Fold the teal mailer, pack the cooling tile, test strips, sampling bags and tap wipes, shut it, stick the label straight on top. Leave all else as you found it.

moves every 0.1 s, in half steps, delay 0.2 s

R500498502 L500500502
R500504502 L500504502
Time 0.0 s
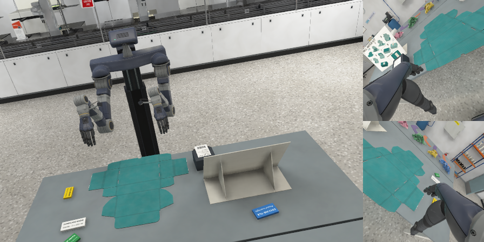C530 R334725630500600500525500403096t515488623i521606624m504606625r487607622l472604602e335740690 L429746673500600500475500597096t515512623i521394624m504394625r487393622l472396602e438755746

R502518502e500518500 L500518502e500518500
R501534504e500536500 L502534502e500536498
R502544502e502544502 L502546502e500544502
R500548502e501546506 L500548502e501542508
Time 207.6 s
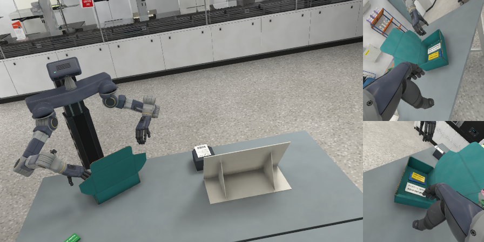C530 R323746557494600508596504526076t515501624i521592625m504592625r487593622l472594607e243727582 L409738632507599485551509585071t515497624i521410625m504410625r487410622l473408608e415737719

R457510411489538500500e481494505
R466514406487540501500e488494502
R469514403485540500500e496492498
R471514403485540500500e502492496
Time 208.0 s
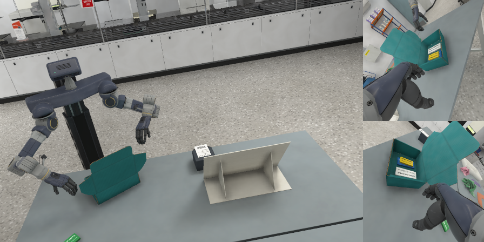C530 R311747538496600501600504498076t515501624i521592625m504592625r487593622l472594607e238726584 L409738632507599485551509585071t515497624i521410625m504410625r487410622l473408608e415737719

R483516406485540500500e512492492
R502518412486538498500e522492488
R529522419487534499500
R553526425487532499500
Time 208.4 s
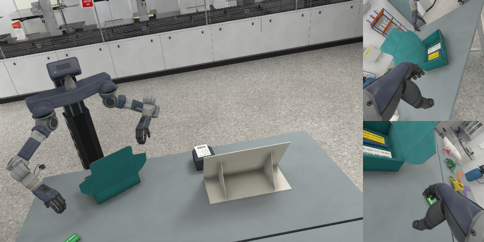C530 R306751516495600493595503468076t515501624i521592625m504592625r487593622l472594607e240724582 L409738632507599485551509585071t515497624i521410625m504410625r487410622l473408608e415737719

R567528428487532501500
R572530432487530501500
R570542442489524500500
R557552457492516499500
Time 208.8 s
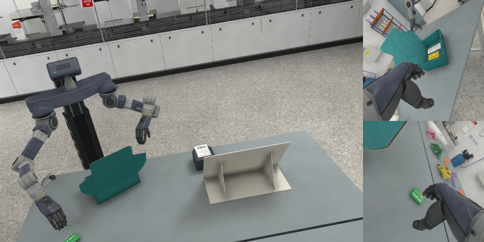C530 R317757498492599486584500445076t515501624i521592625m504592625r487593622l472594607e255721578 L409738632507599485551509585071t515497624i521410625m504410625r487410622l473408608e415737719

R533534477
R513510495
R504498502498500499500
hold
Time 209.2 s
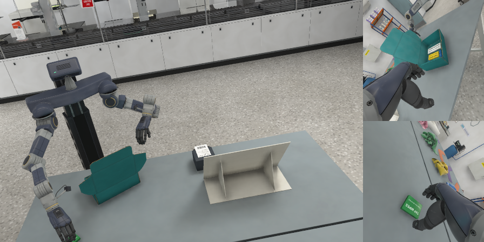C530 R327766490490598484578497437076t515501624i521592625m504592625r487593622l472594607e266720577 L409738632507599486551509585071t515497624i521410625m504410625r487410622l473408608e415737719

hold
R501524503t500504500i500496500m500496500r500497500l500491502
R498548504t500512500i500488500m500488500r500489500l500482502
R498546504i500488500m500488500r500489500
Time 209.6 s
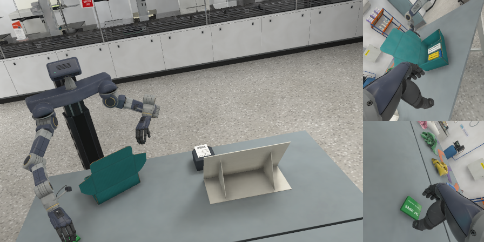C530 R327766490490598483578497437076t515501624i521592625m504592625r487593622l472593607e267721577 L409738632507599485551509585071t515497624i521410625m504410625r487410622l473408608e415737719

R498528504t500511500i500488500m500488500r500489500l500495500
R501512503t500510500i500495500m500495500r500490500l500498500
R499506502t500503500i500495500m500495500r500495500
Ri500498500m500499500r500494500l500497500
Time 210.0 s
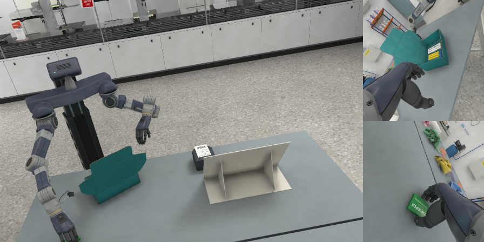C530 R327775490490598483578497437049t515514625i521578625m504578625r487580622l472578609e268724578 L409738632507599485551509585071t515497624i521410625m504410625r487410622l473408608e415737719

Rt501510498i500494499m500498499
Rt502518497i500490498m500496499
Rt502521496i500490498m500495499
Rt502522496i500487498m500493499r500498500l501498500
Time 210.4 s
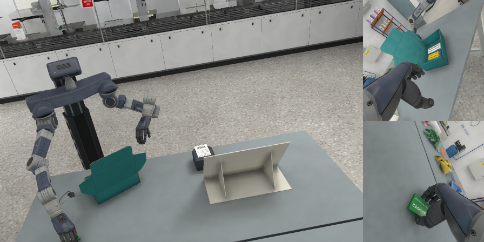C530 R327775490490598483578497437046t515516624i521576625m504577625r488573622l472575609e269724578 L409738632507599485551509585071t515497624i521410625m504410625r487410622l473408608e415737719

Rm500492499r500497500l501497500
hold
Rr500496499
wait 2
R497492503
R496476505e489488495
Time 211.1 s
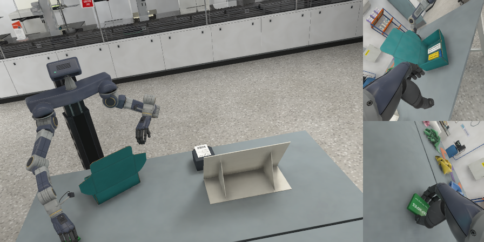C530 R327775490490598483578497437044t515516624i521575625m504575625r487571622l473572609e269724578 L409738632507599485551509585071t515497624i521410625m504410625r487410622l473408608e415737719

R486448512
R473426523
R453428539
R443444548
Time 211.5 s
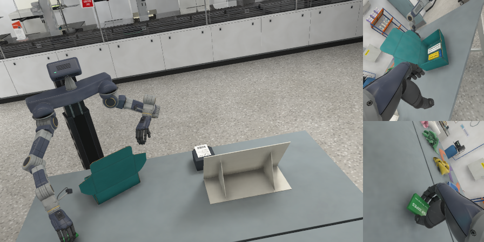C530 R325765492490598483578496437044t516516624i521575625m504575625r487571622l473572609e261722578 L409738632507599485551509585071t515497624i521410625m504410625r487410622l473408608e415737719

R460470533
R486490512
hold
hold
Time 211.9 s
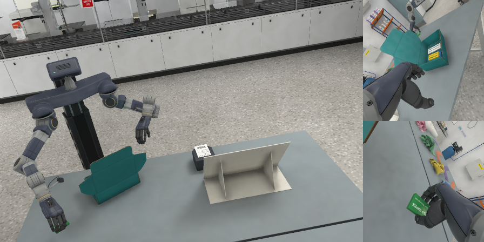C530 R316757499491598483577496437044t516516624i521575625m504575625r487571622l473572609e250724580 L409738632507599485551509585071t515497624i521410625m504410625r487410622l473408608e415737719

R473482539500490500500e460506512
R446468577500480500500e421518528
R443464591500476500500e423522535
R457468593500472500500e438520535
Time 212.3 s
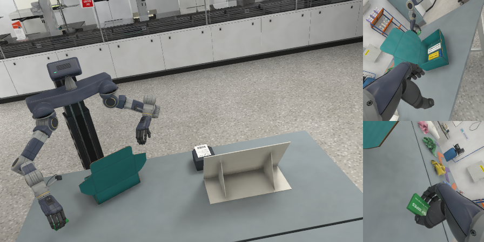C530 R311754506492598482582496443044t516516624i521575625m504575625r487571622l473572609e241726583 L409738632507599486551509585071t515497624i521410625m504410625r487410622l473408608e415737719

R485474593502464501500e458516528
R509480597502458501500e474514520
R525482601503454499500e486512514
R532484604503452499500e494510508
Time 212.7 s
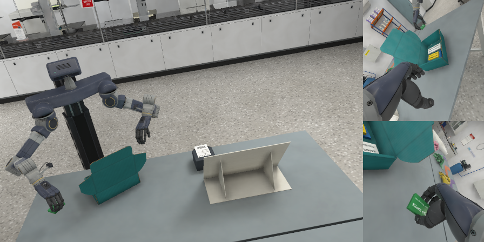C530 R308748527497598480594496466044t516516624i521575625m504575625r487571622l473572609e231730589 L409738632507599485551509585071t515497624i521410625m504410625r487410622l473408608e415737719

R538486602502452501500e504506502
R542488598502454501500e512504496
R558492585502456501500e528500486
R574498572500460500500e543496475
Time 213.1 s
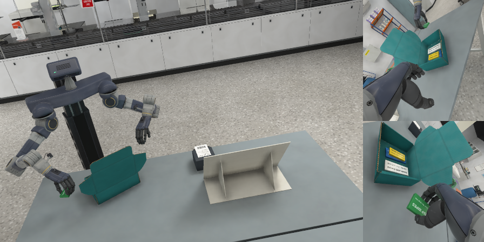C530 R316746549504598480600497501044t516516624i521575625m504575625r487571622l473572609e231732591 L409738632507599485551509585071t515497624i521410625m504410625r487410622l473408608e415737719

R587504562500462500500e555494471
R591506557503462499500e567492469
R592508556503462499500e574490472
R591510553500464500500e576492478
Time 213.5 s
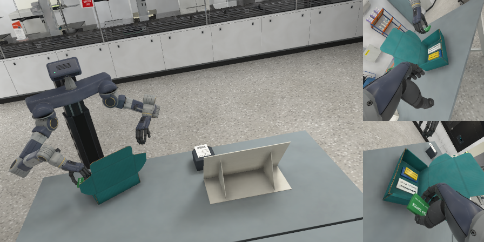C530 R335746563509598483595497531044t516516624i521575625m504575625r487571622l473572609e242730584 L409738632507599485551509585071t515497624i521410625m504410625r487410622l473408608e415737719

R577524545498468499500e566500486
R560542534501476498500e551512497
R534570518501488498500t500522496e525530513
R510590506e503544523
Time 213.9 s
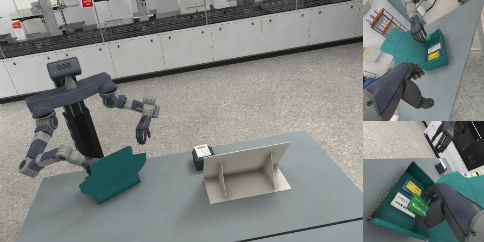C530 R353752573513598486585497553044t516516624i521575625m504575625r487571622l473572609e257730581 L409738632507599485551509586071t515497624i521410625m504410625r487410622l473408608e415737719

R499574502e495538522
R498548499e496524514
R497528501
R497518501
